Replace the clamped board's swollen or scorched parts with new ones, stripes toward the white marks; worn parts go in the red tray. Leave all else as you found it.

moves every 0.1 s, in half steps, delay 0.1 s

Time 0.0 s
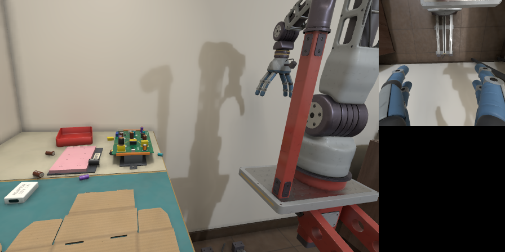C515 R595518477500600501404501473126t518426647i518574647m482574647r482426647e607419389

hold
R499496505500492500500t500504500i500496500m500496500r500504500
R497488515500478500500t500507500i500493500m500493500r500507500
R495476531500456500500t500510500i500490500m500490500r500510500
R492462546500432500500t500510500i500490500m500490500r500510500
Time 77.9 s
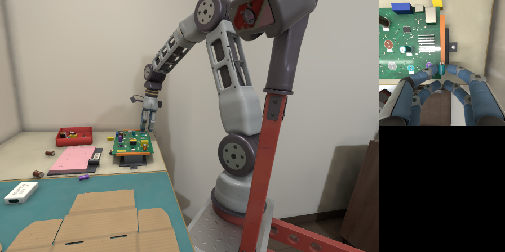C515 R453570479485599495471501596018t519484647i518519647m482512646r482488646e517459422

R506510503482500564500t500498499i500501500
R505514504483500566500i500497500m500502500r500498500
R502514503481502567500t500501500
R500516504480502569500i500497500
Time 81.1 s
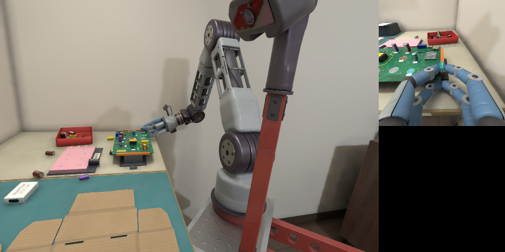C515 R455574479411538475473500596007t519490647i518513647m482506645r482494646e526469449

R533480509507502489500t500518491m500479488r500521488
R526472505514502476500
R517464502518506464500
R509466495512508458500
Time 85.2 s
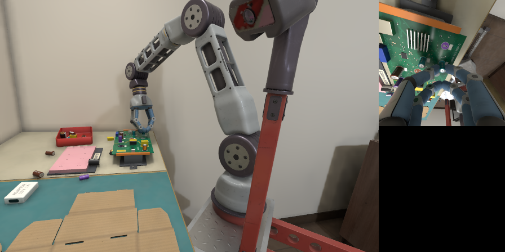C515 R455566458521593470584498554006t519490647i518512647m482505645r482495645e507463424

R500504500
hold
hold
hold
R500502500
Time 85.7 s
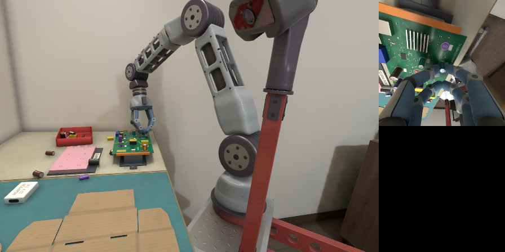C515 R455566458521593470584498553006t519490647i518512647m482505645r482495645e506463424

R502506499
R501508497
R501508497
R502510499
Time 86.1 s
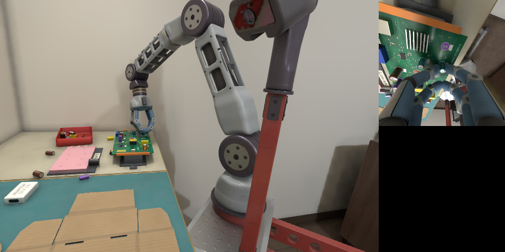C515 R455567458521593470584498553006t519491646i518512647m482505645r482495645e506463424

R502510499
hold
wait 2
R500504500
R500500500
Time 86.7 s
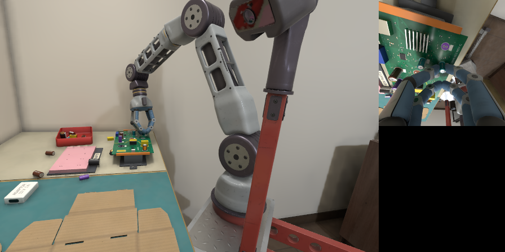C515 R455567458521593470584498554006t519491646i518512647m482505645r482495645e506463424

R500500500
R500500500
hold
hold
R500500500
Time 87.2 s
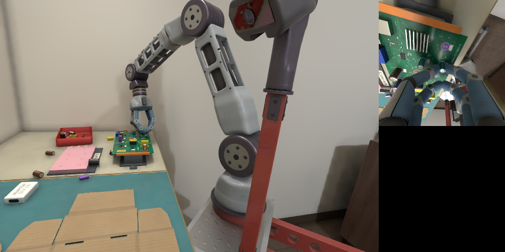C515 R455567458521593470584498554006t519490647i518512647m482505645r482495645e506463424

R500498500
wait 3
Rt500509496i500486494m500489495r500511495
Rt499500500i500499500m500499500r500501500
Rt500499500i500501500m500501500r500499500
hold
Rt500500499i500500499m500500499r500500499
R500500500t500499499i500501499m500501499r500499499
Rt500495500i500504500m500505500r500495500
Rt500492500i500507500m500509501r500491501
Rt500495500i500505500m500509501r500491501
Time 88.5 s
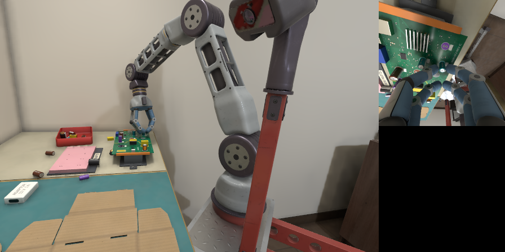C515 R455567458521593470584498553015t519486647i518516647m482509645r482491645e506463424

Ri500501500
Ri500498500
hold
R500488500
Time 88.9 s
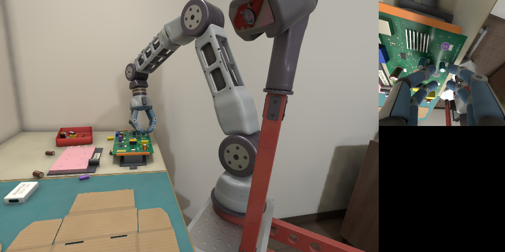C515 R455567458521593470584498553021t519482647i518519647m482517646r482483646e506463424

R500464500m500501500
R499446498501500497500i500500499r500499500
R497442495502500496500m500501500
R490454478508502490500t500497500i500504499m500504500r500496500
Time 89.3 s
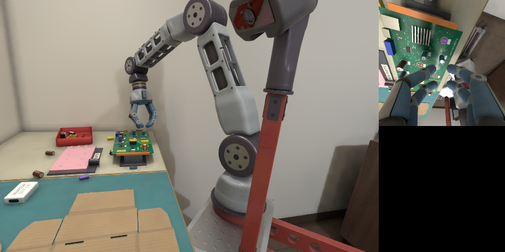C515 R455559457522593470584497553020t519482647i518518647m482518646r482483646e508462422

R478474455516502479500t500495500i500505500m500505500r500495500
R464492426525504467500t500497500i500504500m500504500r500496500
R453500400534504455500t500495500i500505500m500505500r500495500
R449502389541504451500t500497500i500503500
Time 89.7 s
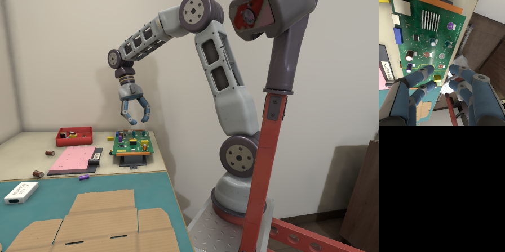C515 R450553446538591483583475549028t519478647i518522646m482522646r482478646e505461416

R449504393542504452500t500494500i500506500m500506500r500494500
R458502409537504460500t500498500i500503500m500503500r500497500
R466504427528504469500t500495500i500505500m500505500r500495500
R478506450520502479500t500498500i500503500m500503500r500497500
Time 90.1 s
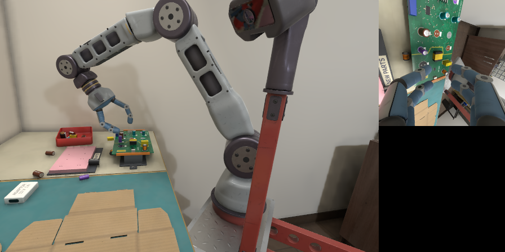C515 R440554425565576506570438534038t519473647i518527646m482527646r482473646e487469405

R487514473509502488500t500495500i500505500m500505500r500494500
R496514489504502495500t500493500i500508500m500508500r500492500
Rt500490500i500510500m500510500r500490500
R500502500500500500500t500489500i500512500m500511500r500489500
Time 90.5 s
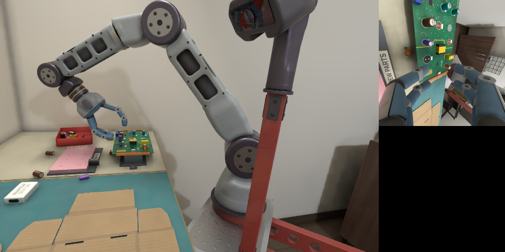C515 R438556420571570510565430529050t519467647i518533646m482533646r482467646e480473401

Ri500508500m500508500
hold
hold
hold
R500518500
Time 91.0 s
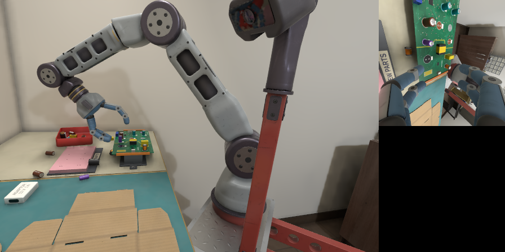C515 R438556420571570510565430529069t519458647i518542646m482542646r482458646e480474401

R500538500
R499554498
R499558498
R502552499
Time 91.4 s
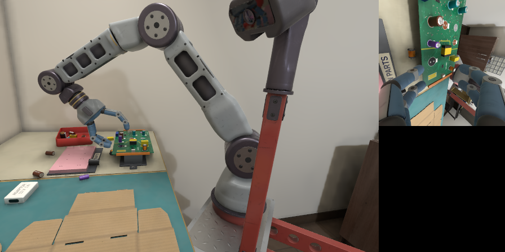C515 R438562420571570510565430529069t519457647i518542646m482542646r482457646e478476402

R509536499
R520518502
R529508506
R524500509
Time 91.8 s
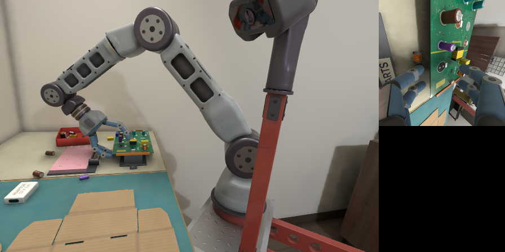C515 R440571420571570510565430529069t519457647i518542646m482542646r482457646e476477402

R513498513
R503500517
R497500518
R494500517
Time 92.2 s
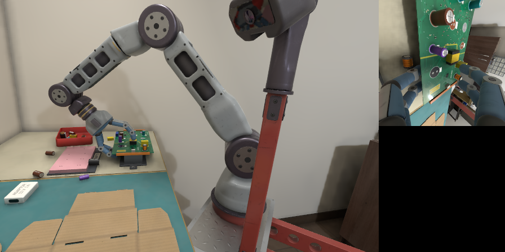C515 R443571423571570510565430529069t519457647i518542646m482542646r482457646e478475403

R494500517
R491502512
R485504506
R484504500
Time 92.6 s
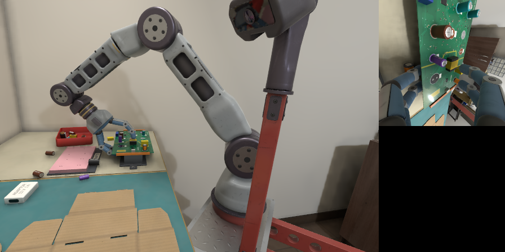C515 R442571426571570510565430529068t519458647i518542646m482542646r482457646e477477405

R482506497t500496500
R481506495t500495500
R484506496t500493500
R489504497t500489501
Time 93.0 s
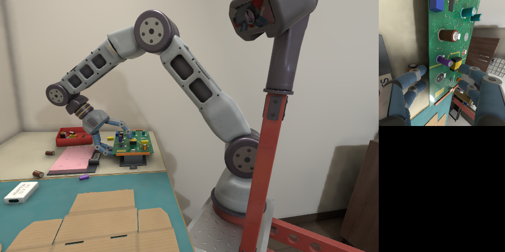C515 R438571426570570510566430529062t518464646i518542646m482542646r482457646e474479405

R495504499t500487501
R487504498t500486501
R479500496t500485501
R479488496t501484500
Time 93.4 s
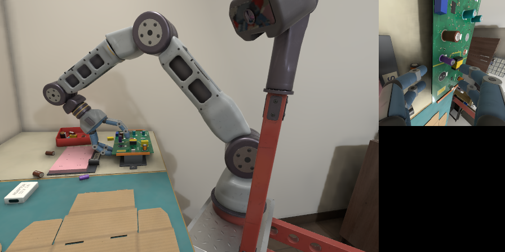C515 R436571425570570510566430529062t518464646i518542646m482542646r482457646e473480405

R489474497t501482500
R495472499t501485500
R500474500
R500486500t500506500
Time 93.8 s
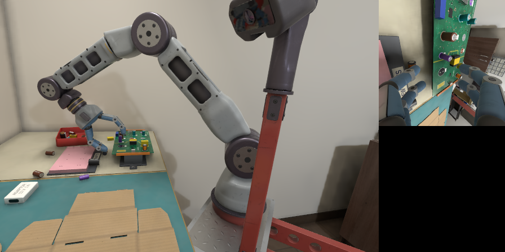C515 R433566425570570510566430529079t519448646i518542646m482542646r482457646e473480404

R500494500t500510500
Rt500510500
hold
hold
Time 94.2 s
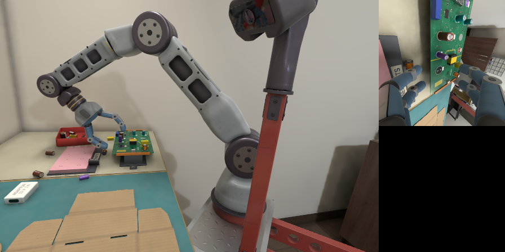C515 R433564425570570510565430529072t519455646i518542646m482542646r482457646e474479404

hold
R500486500496496500500
R500474500491490501500t500502500r500501500
R497478499478478506500
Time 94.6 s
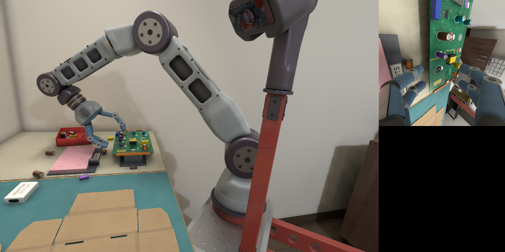C515 R433562425570570510565431532070t519456646i518542646m482542646r482457646e474479404

R496492500464464510500i500498500m500498500r500502500
R496498500448446514500t500502500i500496500m500496500r500503500
R493498500437428516500t500507499i500489499m500489499r500511499
R493498500435418520500t500503500i500498500m500498500r500502500
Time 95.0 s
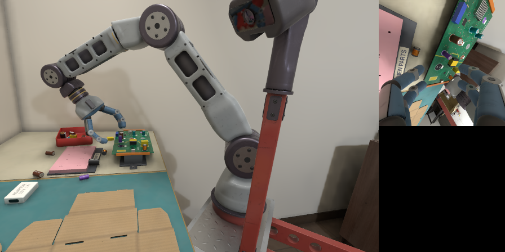C515 R432561425561578509553451569065t519459646i518540646m482540646r482460646e479475404

R493498500436414521500t500506500i500492500m500492500r500508500
R494498501441410523500t500500501i500502501m500502501r500498501
R493500500446406522500t500501500i500500501m500500501r500500501
R493498500451402524500i500502500m500502500r500498500
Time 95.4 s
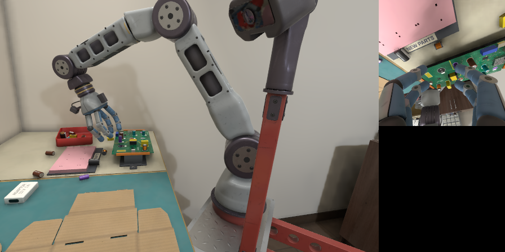C515 R430561425544590505500494600055t519464647i518535647m482535647r482465647e487469404

R493498500454400525500t500502500i500499500m500499500r500501500
R495498499460400526500t500504500i500493499m500493499r500507499
R494500501467398526500t500501500i500499500m500499500r500502500
R494500501472396528500t500501500i500498500m500498500r500502500
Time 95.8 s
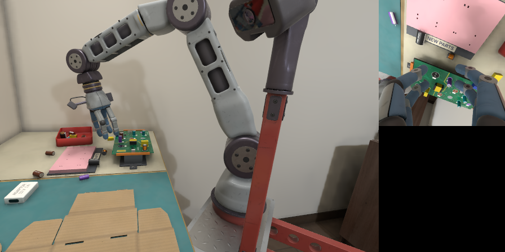C515 R428561424525597501432516572051t519466647i518533646m482533646r482467647e496463403

R493500500477396528500t500507499i500492499m500492499r500508499
R495500499482396529500t500501500i500499500m500499500r500501500
R493500500488394530500t500503500i500498500m500498500r500502500
R494500501493396532500
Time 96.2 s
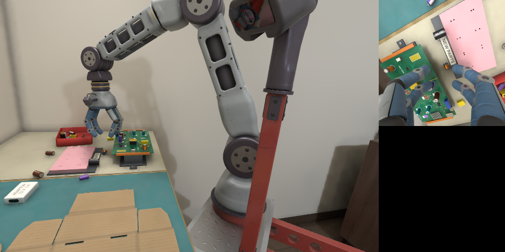C515 R426561424504600498400504502044t519469646i518529646m482529646r482471646e505459403

R494500501499398533500i500499500m500499500r500501500
R495500499503400533500r500502500
R493500500509404532500i500500501m500500501r500500501
R493500500514408531500t500503500i500498500m500497500r500502500
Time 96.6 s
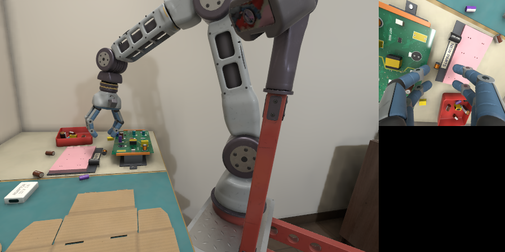C515 R424561424484598494427484434043t519470646i518529646m482529646r482471646e513456402

R495500499516412532500t500504500i500494499m500494499r500506499
R496502500518416531500t500500501i500499500m500499500r500501500
R496500500523418531500t500502500i500498500m500498500r500502500
R495500499523426528500t500504499i500496499m500496499r500504499
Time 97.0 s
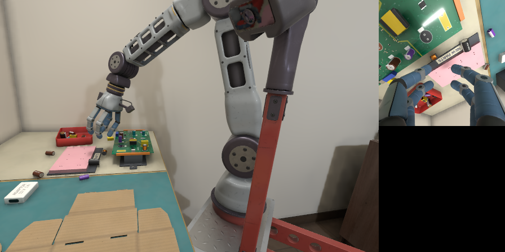C515 R422561424467594490484484403038t519472647i518526646m482526646r482474646e519454401

R496502500521442525500t500501500i500499500m500499500r500501500
R497506502516460519500t500502499i500497499m500497499r500504499
R500512500511476510500t500500501i500501501m500501501r500499501
R500516500505488504500
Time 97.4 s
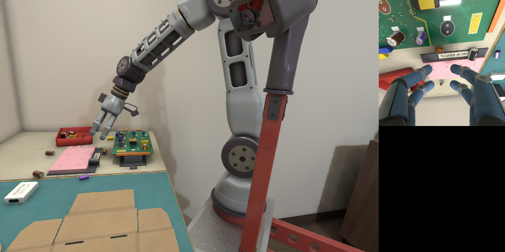C515 R421561424457589488523499403034t519475646i518524646m482524646r482476646e522453401

hold
R500504500r500499500
hold
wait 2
R500514500
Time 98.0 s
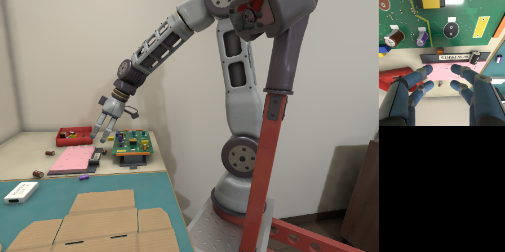C515 R421563424456589488526500403035t519475647i518525647m482525647r482475647e521454402

R498528501500502500500
R499536503
R501536502
R500538500
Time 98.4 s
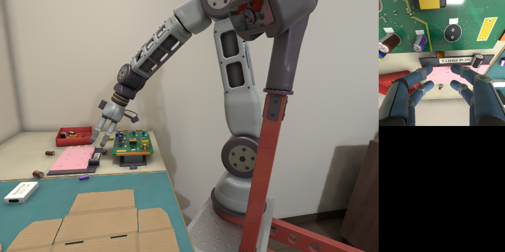C515 R421568424456589488525500403035t519475647i518525647m482525647r482475647e518454403

R500538500
R500532500
R502524499
R502514499
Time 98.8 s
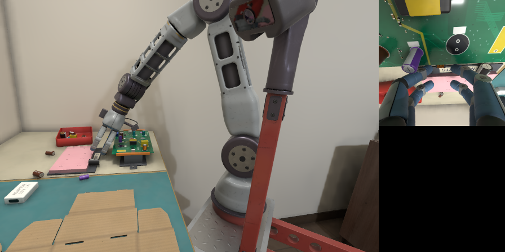C515 R421575424456589488525500403035t519475647i518525647m482525647r482475647e514456405

hold
hold
Rt500502500i500498500m500498500r500502500
Rt500506500i500494500m500494500r500505500
Ri500491500m500491500r500509500
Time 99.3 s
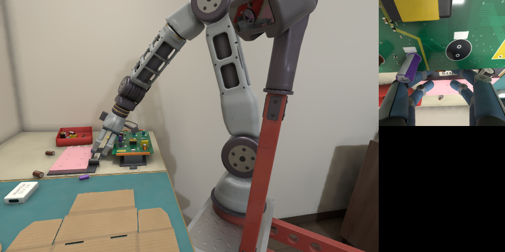C515 R421577424456589489525500403033t519475647i518525647m482524647r482476647e513456405

Rt500506500i500495500m500495500r500505500
Rt500506500i500494500m500494500r500505500
Rt500504500i500498500m500498500r500502500
Rt500505498i500493498m500493498r500506498
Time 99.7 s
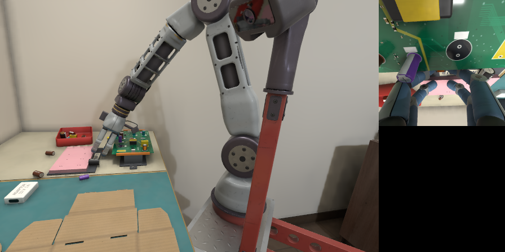C515 R421577424456589489525500403021t518481647i518518647m482517647r482482647e513456405

Rt500507497i500490497m500491497r500509497
hold
hold
R498482501t500507498i500492497m500497499r500503499
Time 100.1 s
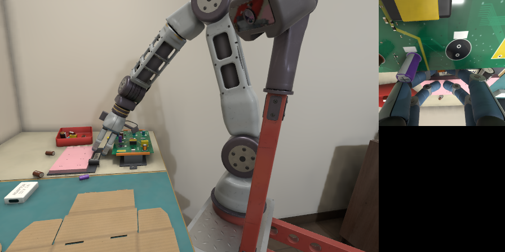C515 R421577424456589488525500403017t518483647i518515646m482509644r482490644e513456405

R498458501
R500432500t500505498i500493497m500501500r500500501
R502422503499502498500t500503499i500495498m500503501r500497501
R508430514500512496500
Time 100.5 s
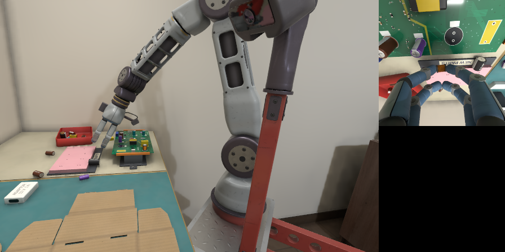C515 R421567424456589488525500403017t518483646i518516646m482508644r482492644e518455403

R515452526499522494500
R525476546498538489500
R534492566498554485500
R545498585498572485500
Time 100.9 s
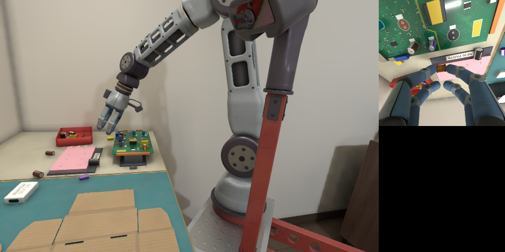C515 R425558432460592496504498400017t518483647i518516646m482510645r482489645e525453401

R553500599502584487500
R557502606504590491500t500504499i500494498m500499500r500501500
R557502606507592496500t500505499i500493498r500502500
R554500600510588501500t500506498i500492497m500497499r500503499
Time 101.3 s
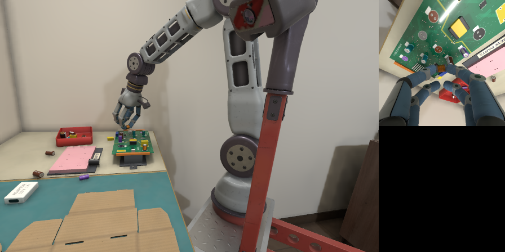C515 R437558454471594518446500416017t518483647i518516646m482510645r482489645e527452402

R548500590511580503500t500507498i500490497m500497499r500504499
R542502575512568505500m500497499
R535504563511554507500
R526510548510540508500
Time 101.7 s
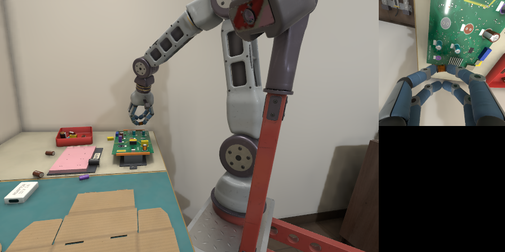C515 R447558472483591537410502456016t518484647i518516647m482507644r482492644e526453404

R516518532507528505500t500505498i500491497m500500501r500499500
R509526516504516502500t500504499i500494498m500502501r500497501
R504528507
R501518502i500493498
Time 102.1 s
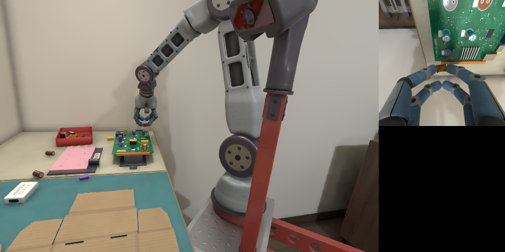C515 R450562478487589543404500472017t518483647i518516647m482508645r482491644e524453406

R500506500502500499500
hold
hold
hold
